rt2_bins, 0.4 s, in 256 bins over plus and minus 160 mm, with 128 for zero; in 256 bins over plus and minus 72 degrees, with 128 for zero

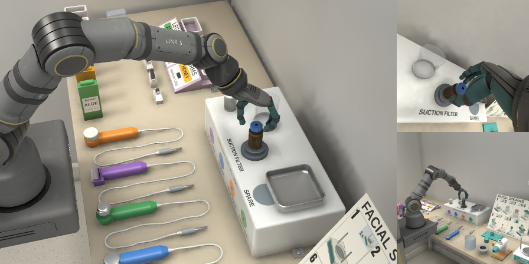R 591 8 84, 0 0 -100, 91 -43 0, 43, tips 13 11 105, 18 68 106, 4 66 105. Base. Camera 248 -866 960, 17 70 -70, 97 -25 -1

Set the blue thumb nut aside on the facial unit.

0 128 127 128 128 128 128 119 128 130 128 128 127 128 128 128 128 128 128 128
